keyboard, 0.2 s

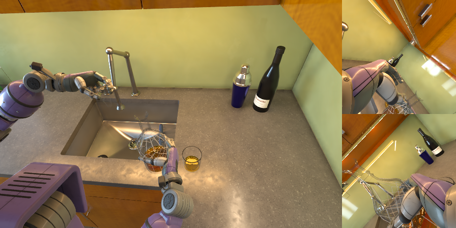R -103 576 421, -76 14 63, 63 -4 77, 96, tips 12 -9 123, 20 104 124, 3 100 126, -13 101 122. L -246 390 510, 76 26 -60, -62 0 -78, 29, tips 15 -23 124, 23 -65 125, 5 -69 125, -10 -43 56. Camera 1690, -4 70 71, 100 6 0

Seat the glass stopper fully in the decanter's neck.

R> a20 f38 w4 i1 q1 j2 x15 L> d4 s4 x15
